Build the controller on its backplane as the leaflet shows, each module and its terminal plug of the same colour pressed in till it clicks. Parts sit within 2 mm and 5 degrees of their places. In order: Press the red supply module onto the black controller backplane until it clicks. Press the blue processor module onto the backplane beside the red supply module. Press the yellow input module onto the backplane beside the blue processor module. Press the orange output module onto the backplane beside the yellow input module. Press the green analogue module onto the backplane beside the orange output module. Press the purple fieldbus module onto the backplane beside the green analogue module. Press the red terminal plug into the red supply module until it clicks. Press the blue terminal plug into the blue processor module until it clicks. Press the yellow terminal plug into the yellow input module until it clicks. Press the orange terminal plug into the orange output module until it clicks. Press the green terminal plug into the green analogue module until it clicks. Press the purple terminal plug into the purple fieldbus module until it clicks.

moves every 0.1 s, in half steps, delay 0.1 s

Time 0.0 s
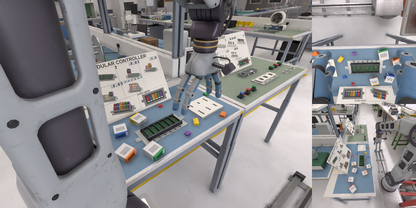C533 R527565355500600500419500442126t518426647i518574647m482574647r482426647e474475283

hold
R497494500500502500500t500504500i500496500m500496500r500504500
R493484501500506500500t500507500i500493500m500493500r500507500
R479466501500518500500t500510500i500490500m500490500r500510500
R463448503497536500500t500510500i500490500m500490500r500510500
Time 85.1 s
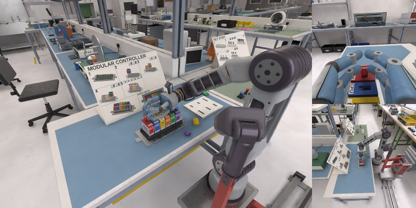C533 R485599384419512443442501582003t518490646i518509646m482513648r482487647e577540352

R499508499m500465480r500533482
R500508500
R500510500m500464479r500534481
R499512499
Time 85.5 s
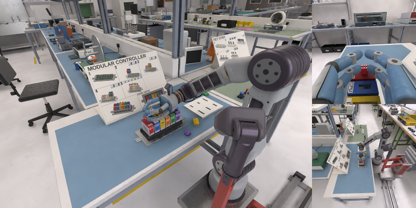C533 R485600384419512443442501582003t518490646i518509646m482513648r482487647e577540353

R499514499m500463478
R499514499r500535480
R499514499
R500514500r500536479
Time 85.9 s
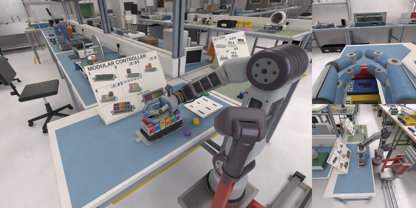C533 R485601384419512443442501582003t518490646i518509646m482513647r482487647e576540354

hold
R500506500r500537478
R499502499
Rm500463477
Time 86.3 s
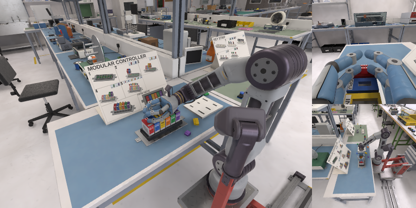C533 R485602384419512443442501582003t518490646i518509646m482513647r482487647e576540354

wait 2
R497504497t500496500i500505500m500466478r500533479
R494504497t500493500i500508500m500470480r500530480
R494502497t500490500i500511500m500475482r500525482
Rt500489500i500512500m500480485r500520485
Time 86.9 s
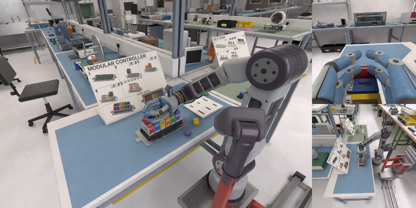C533 R485602383419512443442501582016t518484647i518516646m482513645r482486645e576540354

R497502497t500489500i500512500m500486488r500515488
Rt500490500i500510500m500490491r500510491
Rm500492494r500508494
R500500500m500495497r500505497
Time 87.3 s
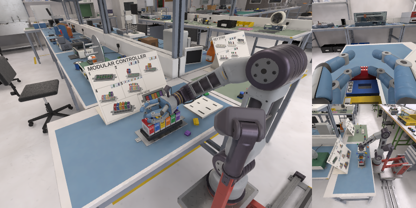C533 R484602383419512443442501582041t518471647i518528646m482514641r482486641e576540354

Rm500497499r500502499
R500498500m500500501r500500501
Rm500503502r500497502
Rm500505503r500495503
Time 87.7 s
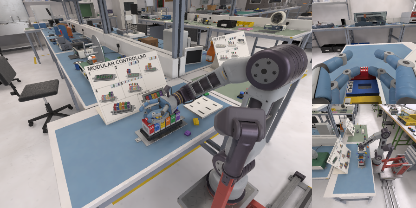C533 R484602383419513443442501582043t518470647i518529646m482516642r482484642e576540354

Rm500507503r500493503
Rm500510503r500489503
Rm500510503r500490503
hold
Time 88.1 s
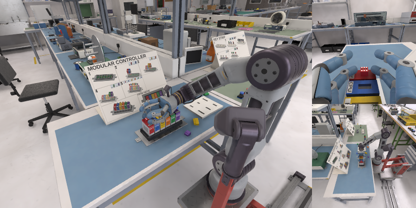C533 R484602383419513443442501582043t518470647i518529646m482527646r482473646e576540354

Rt500502500i500499500m500503501r500498501
R503492503500500497500t500503499i500496499m500495499r500505499
R504484507500500492500t500501500i500499500m500499500r500501500
R510470518499502482500
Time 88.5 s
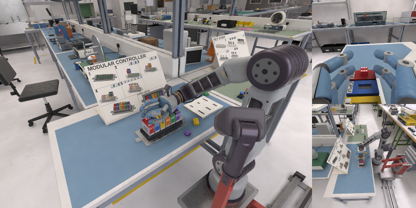C533 R485600384419515443442503582038t518473646i518527646m482526646r482474646e577540353

R516462530499504470500r500498501
R527452547499508453500
R534452559499512439500m500501500r500499500
R541460572500520426500
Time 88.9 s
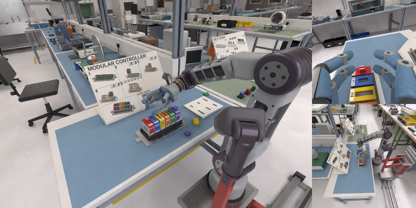C533 R490592393425538446450520584040t518472647i518528646m482527647r482472647e579541347

R545474582500526418500
R548492588503534415500
R550508589507540414500
R548528588514546415500
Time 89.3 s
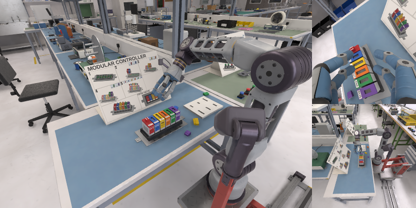C533 R500590410449578463488536592040t518472647i518528646m482528647r482472646e577540352

R545546588520550421500
R542566582523548429500
R538576572524544439500
R531576557523536452500
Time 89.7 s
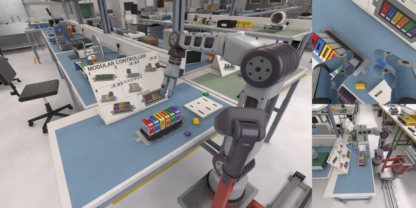C533 R510602428485598488535517592040t518472647i518528646m482528647r482472646e573540360

R524566541520528466500
R513550524514516480500
R506532511507508490500
R503516503
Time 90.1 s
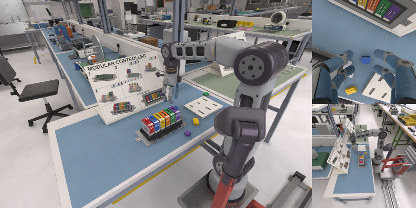C533 R513613435501600499549501587040t518472647i518528646m482528647r482472646e570540362

hold
hold
hold
R500508500
R500518500
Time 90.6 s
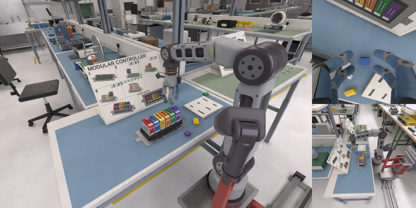C533 R514614435501600499549500587040t518472647i518528646m482528647r482472646e570540362

R501532501501498499500
R501538501
R501540501
R500534500
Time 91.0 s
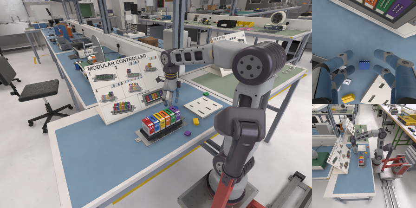C533 R514621435502600500548499587040t518472647i518528646m482528647r482472646e570540363

R501524499
R500514500
hold
R500504500
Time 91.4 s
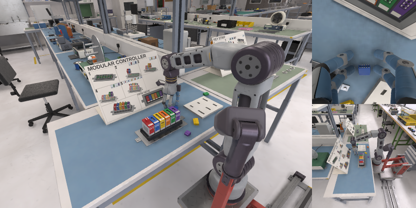C533 R514625435502600500548499587040t518472647i518528646m482528647r482472646e569540364

hold
hold
R499498501t500502500i500499500m500498500r500501500
Rt500505500i500496500m500495500r500505500
hold
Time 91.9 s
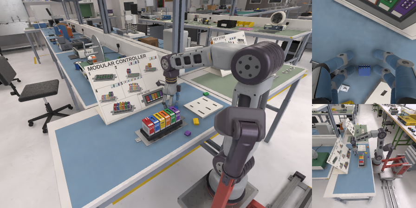C533 R514625435502600500548499587039t518473647i518527646m482527647r482472646e569540364

R501500499t500505500i500496500m500495500r500505500
Rt500505500i500496500m500495500r500505500
Rt500505500i500496500m500495500r500505500
Rt500505500i500496500m500495500r500505500
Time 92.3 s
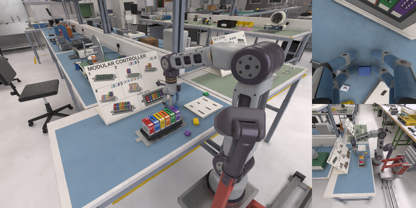C533 R514625435502600500548499587027t518479647i518522646m482521647r482479646e569540364

Rt500505500i500496500m500499500r500500501
Rt500505500i500496500r500499500
Rt500505500i500496500
Rt500505500i500496500r500500499
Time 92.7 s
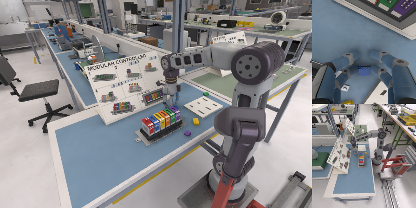C533 R514625435502600500548499587017t518485646i518518646m482520647r482479647e569540364

Rt500505500i500496500
Rt500505500i500496500
Rt500505500i500496500
Rt500505500i500496500
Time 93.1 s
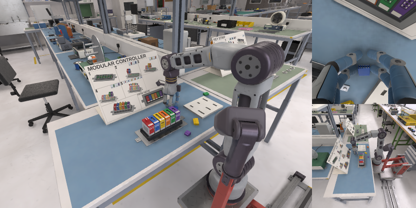C533 R514625435502600500548499587006t518492647i518513646m482520647r482478647e569540364

Ri500496500
Rt500492500i500503500m500493500r500507500
Rm500492499
Rm500491499r500508500
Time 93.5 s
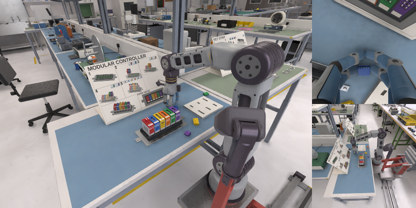C533 R514625435502600500548499587008t518489647i518513646m482519648r482480647e569540364

Rt500497500m500491498r500508499
R500502500m500490498r500509498
Rr500510498
Rm500489497r500511497
Rm500488497r500512497
R500498500499500501500m500488496r500513496
R500488497497498503500m500487496r500514496
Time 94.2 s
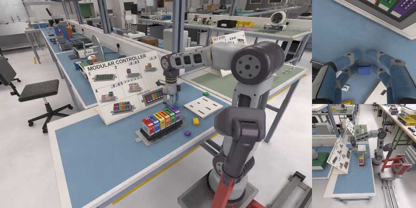C533 R514624435502600500548499587013t518486647i518515646m482518648r482480648e569540364

R496470490492492506500m500486495r500515495
R490448479482484510500r500516495
R482428465469472520500m500485494r500517494
R475412449456460535500m500484494r500518494
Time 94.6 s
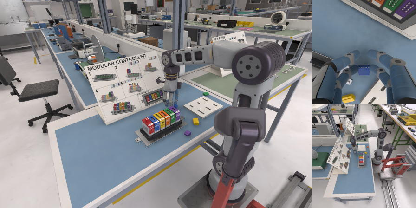C533 R512615430495599487538514591013t518486647i518515646m482519648r482481648e570540364

R470406436452452551500m500483493r500518493
R467410431453450566500r500519493
R466422426460452579500m500482492r500520492
R467438425470458589500m500481492r500521492
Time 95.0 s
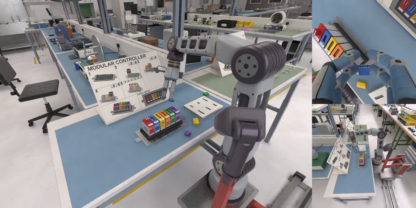C533 R506598417471585455499546589013t518486647i518515646m482518648r482481648e571540364

R469456424480468593500
R467476425490478598500m500480492r500522491
R469496429497488596500m500479492r500523491
R472512435504498589500m500479491r500523490
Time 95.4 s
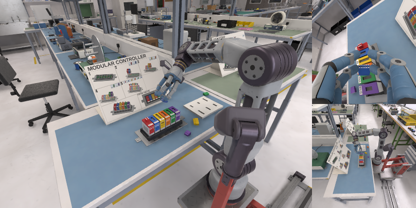C533 R498589401439547437450539578013t518486647i518515646m482519648r482481648e575540356

R476526445509504576500m500478491r500524490
R482532456511508559500m500477490r500525489
R487532470510508541500r500525489
R492524480507506524500m500476490r500526489
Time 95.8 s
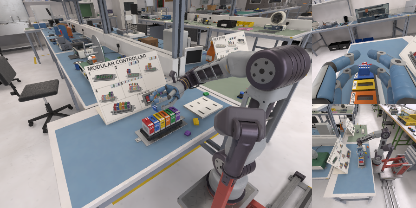C533 R493593391421515441441506580013t518486647i518515646m482519648r482481648e576540352

R496516490504504513500m500475489r500527488
hold
Rm500474488r500528487
R500500500m500473488
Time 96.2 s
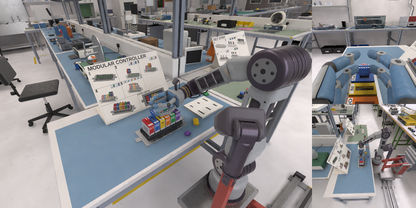C533 R493596389419510443442499582013t518486647i518515646m482518647r482482648e576540352

Rr500529487
R499502499m500472487r500530486
R496506499499498499500m500471487
R496508499497498497500r500531485
R496510499m500470486
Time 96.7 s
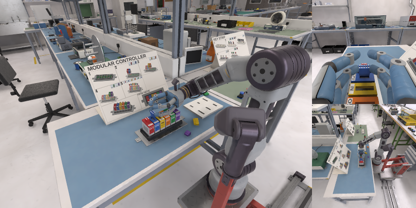C533 R492597389419510442442501581013t518486647i518515646m482518647r482482647e576540354

R497508497r500532484
R497506497m500469485
R497506497m500468485r500533484
R499506499m500468484r500533483
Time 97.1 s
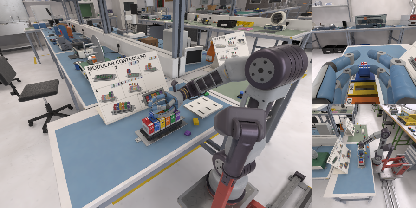C533 R491598388419510442442501581013t518486647i518515646m482518647r482482647e576540354

R499506499m500467484r500534483
Rm500467483
R499504499m500466483r500535482
R500504500
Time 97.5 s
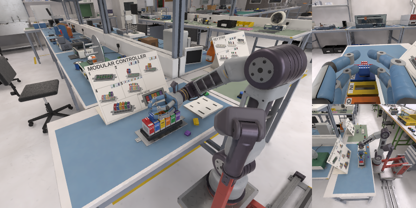C533 R491599388419510442442501581013t518486647i518515646m482518647r482482647e575540355

R500506500m500465482r500536481
R500508500m500464482
R499512499m500464481r500537480
R499514499m500463481
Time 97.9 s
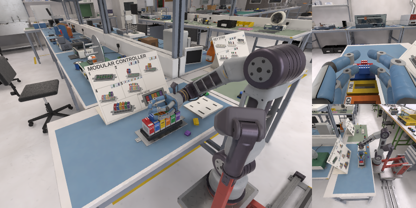C533 R491600388419510442442501581013t518486647i518515646m482518647r482482647e575540356

R499514499500500500500m500463480
R499514499m500462480
R499514499
R500512500
